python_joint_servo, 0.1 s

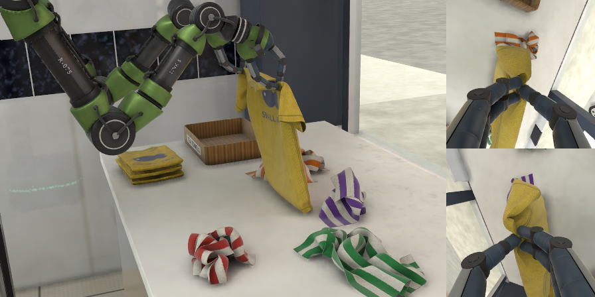R joints -7 19 119 -12 -72 -167, 663 -183 365, 46 0 -89, -88 14 -45, 0, tips 0 -8 145, 12 4 147, -12 4 146. L joints -19 22 114 -24 -73 -158, 662 87 363, 45 0 -89, 88 15 45, 0, tips 0 6 145, 12 -6 147, -12 -6 146. Torso joints 721. Base. Camera 137 -1485 644, 27 91 -30, 95 -30 -5
right.servo_j([-0.115, 0.340, 2.072, -0.205, -1.254, -2.922])
right.gripper.move(0.000)
right.move_thumb(0.000, -0.008, 0.145)
right.move_index(0.012, 0.004, 0.147)
right.move_middle(-0.012, 0.004, 0.146)
left.servo_j([-0.332, 0.385, 1.998, -0.412, -1.279, -2.761])
left.gripper.move(0.000)
left.move_thumb(0.000, 0.006, 0.145)
left.move_index(0.012, -0.006, 0.147)
left.move_middle(-0.012, -0.006, 0.146)
torso.move(0.721)
base.move(0.000, 0.000, 0.000)

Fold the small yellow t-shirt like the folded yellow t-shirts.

right.servo_j([-0.123, 0.261, 2.122, -0.213, -1.248, -2.916])
right.move_thumb(0.000, 0.016, 0.131)
right.move_index(0.012, -0.016, 0.136)
right.move_middle(-0.012, -0.013, 0.137)
left.servo_j([-0.348, 0.319, 2.042, -0.420, -1.294, -2.747])
left.move_thumb(0.000, -0.019, 0.131)
left.move_index(0.012, 0.015, 0.136)
left.move_middle(-0.012, 0.012, 0.137)
